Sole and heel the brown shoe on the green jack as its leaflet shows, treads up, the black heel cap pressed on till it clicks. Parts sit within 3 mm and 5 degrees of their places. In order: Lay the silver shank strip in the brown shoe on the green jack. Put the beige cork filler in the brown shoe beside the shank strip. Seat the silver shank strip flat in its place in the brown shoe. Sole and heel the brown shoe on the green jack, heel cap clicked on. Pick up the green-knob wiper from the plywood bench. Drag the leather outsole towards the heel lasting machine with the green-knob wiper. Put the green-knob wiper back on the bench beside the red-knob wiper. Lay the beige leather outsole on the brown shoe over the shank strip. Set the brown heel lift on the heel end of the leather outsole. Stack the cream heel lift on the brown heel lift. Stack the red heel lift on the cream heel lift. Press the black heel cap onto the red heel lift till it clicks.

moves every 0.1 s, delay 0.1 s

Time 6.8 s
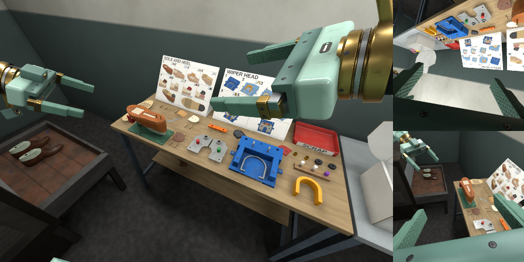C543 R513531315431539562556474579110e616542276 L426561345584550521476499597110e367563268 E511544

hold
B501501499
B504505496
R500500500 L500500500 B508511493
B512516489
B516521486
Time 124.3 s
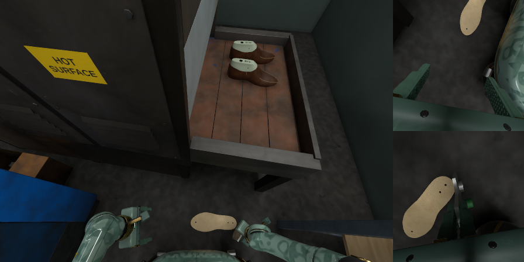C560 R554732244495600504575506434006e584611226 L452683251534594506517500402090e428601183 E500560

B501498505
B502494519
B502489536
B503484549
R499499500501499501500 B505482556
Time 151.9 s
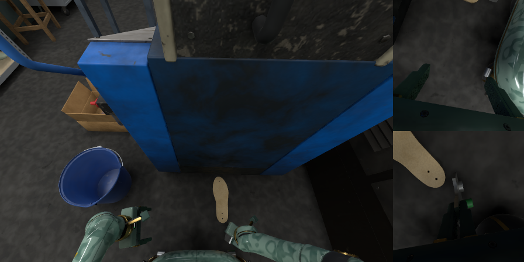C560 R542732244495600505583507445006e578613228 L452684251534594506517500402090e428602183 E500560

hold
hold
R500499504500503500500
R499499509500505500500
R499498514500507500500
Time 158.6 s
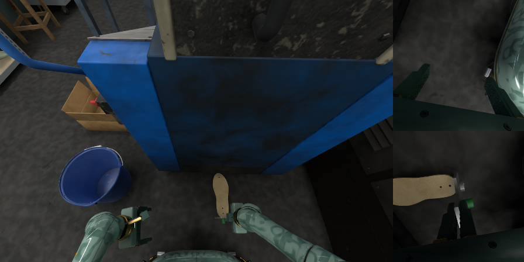C560 R537722258482598501498501400007e580612223 L452683251534594506517500402090e428601183 E500560

R507498504502500507500
R507498504502501507500
R507497504502501508500
R507497505502500508500
R508498504502500507500
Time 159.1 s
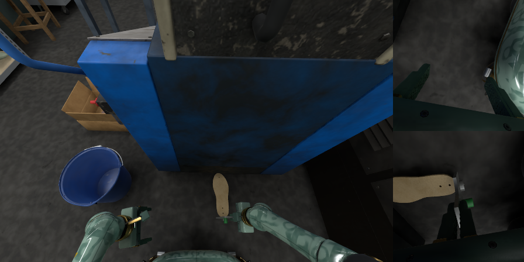C560 R541721259467594500499500400006e587610227 L452683251534594506517500402090e428601183 E500560

R508498504502501507500
R508498503502501508500
R508498504502501507500
R509499504502501507500
R508499504503501508500e500500500
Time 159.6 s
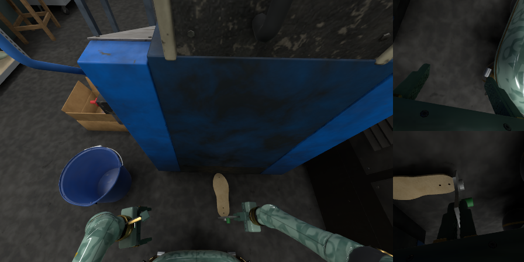C560 R545721259454589500499499400006e591609230 L452683251534594506517500402090e428601183 E500560

R508500504503501507500
R508499505503501507500
R505498504503501507500
R504499503503501505500
R502499503502502503500
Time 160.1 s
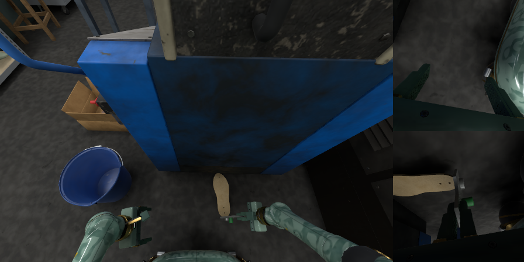C560 R548721260443582500499500400007e588610231 L452683251534594506517500402090e428601183 E500560

R500498503502502502500
hold
hold
hold
R499495502504501501500
R499492501506501501500
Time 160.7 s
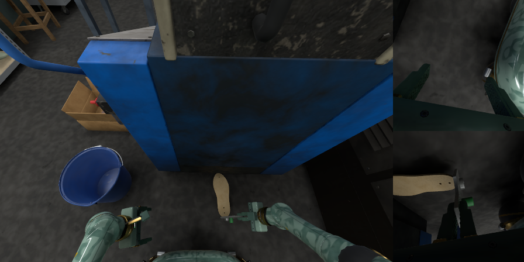C560 R549722259442581501499500400007e587610231 L452683251534594506517500402090e428601183 E500560

R499490499508501500500
R498488498509501500500
R497487498510501501500
R498486499510501501500
R498486500510501501500
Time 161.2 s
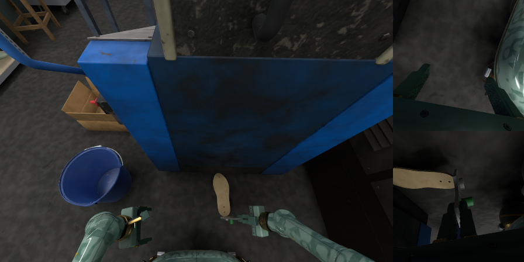C560 R548717258442581510499511401007e593608222 L452684251534594506517500402090e428601183 E500560

R498486501510501501500
R498485502510501501500
R499485503509501500500
R498485504509501500500
R498485505509501501500
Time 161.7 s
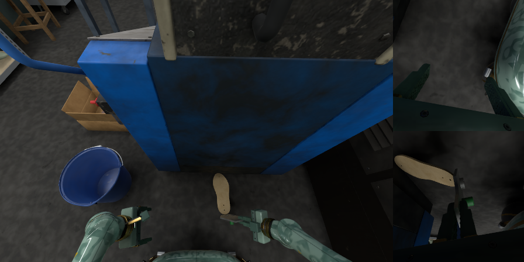C560 R547711257442579521499526403007e597604214 L452684251534594506517500402090e428601183 E500560

R499487505508501501500
R499489504506501500500e503496491
R498493500e504497496
R499496500501500501500e501499498
Re500500499
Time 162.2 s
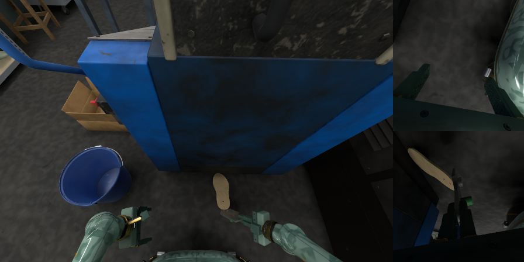C560 R546706258443576530498535406006e599602209 L452683251534594506517500402090e428601183 E500560

hold
hold
hold
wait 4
R499497504
R500496507
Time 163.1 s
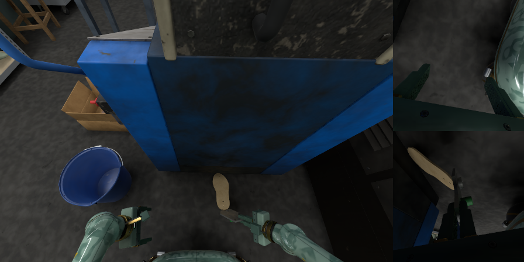C560 R546706258442576530498535406006e599602209 L452683251534594506517500402090e428601183 E500560

R500494509
R500493510500500501500
R500492512
R499492511499500501500
R500491510499500501500
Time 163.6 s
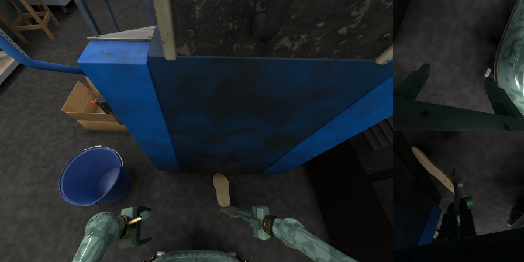C560 R546703263442576529498535406006e602601213 L452683251534594506517500402090e428601183 E500560

R500490509499500502500
R501490509499500502500
R500490509499500501500
R500490509499500501500
R500489509499500502500
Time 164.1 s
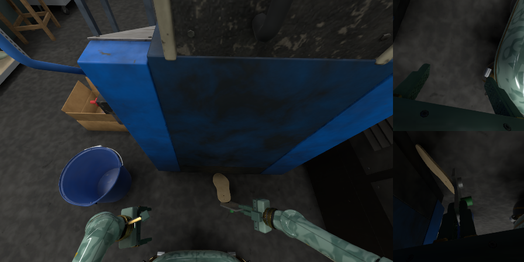C560 R547700268441576527498532405006e607599220 L452683251534594506517500402090e428601183 E500560

R501490509499500502500
R501490509499500501500
R500490509499500501500e507494511
R500490509499500502500e506495510
R500490509499500502500e505496508
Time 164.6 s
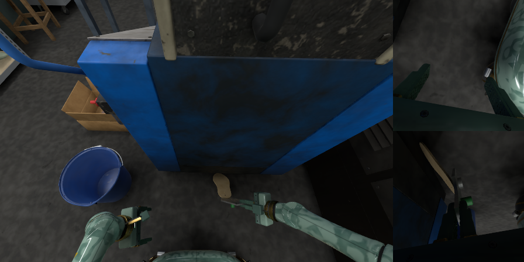C560 R547695273440576524498529404006e610596225 L452684251534594506517500402090e428601183 E500560

R501491509499500501500e504496507
R500491510499500501500e504496506
R499491510
R499492508
R500492507500500501500
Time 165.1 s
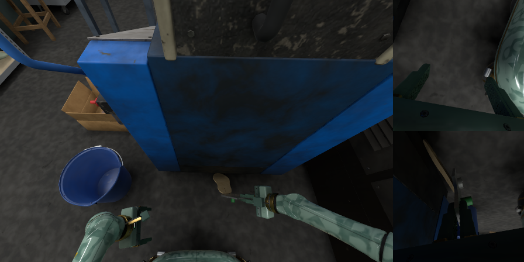C560 R547691278439576522498526403006e613594230 L452683251534594506517500402090e428601183 E500560

hold
hold
hold
hold
R498498499 B501499500
R497498499 B501498500
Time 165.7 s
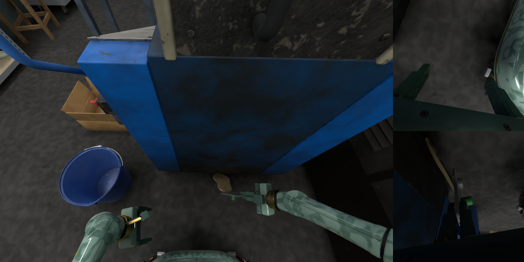C560 R548690280439576522498526403006e613594231 L452683251534594506517500402090e428601183 E500560

R496498498 B502497500
R495497497 B503495500
R494498497 B503494500
R493498496 B503493500
R491497495 B504493500
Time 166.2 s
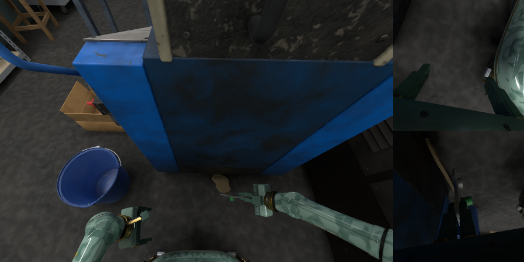C560 R545690279439576522498526403006e613594231 L452683251533594506517500402090e428601183 E500560

R491497495 B505492500
R489497495 B506490500
R488497493 B506489500
R488498493 B506489500
R487497493 B507488500
